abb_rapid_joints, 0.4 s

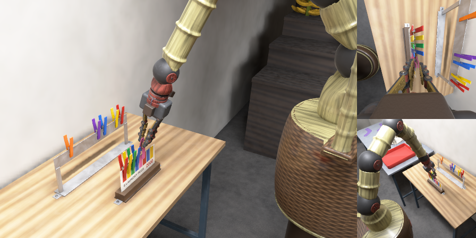R joints -36 33 23 99 -37 12 -32, 561 341 187, 30 6 -95, 93 21 30, 14. Torso joints 397. Camera -226 1058 819, 59 -66 -46, -74 -67 3
MoveAbsJ [-35.7,32.7,22.9,98.6,-36.6,11.6,-32.1], vmax, fine, tool0;
g_MoveTo 14.1;
Set_torso [396.7];

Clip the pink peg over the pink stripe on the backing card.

MoveAbsJ [-35.6,33.8,26.5,95.1,-41.4,10.4,-27.3], vmax, fine, tool0;
g_MoveTo 1.1;
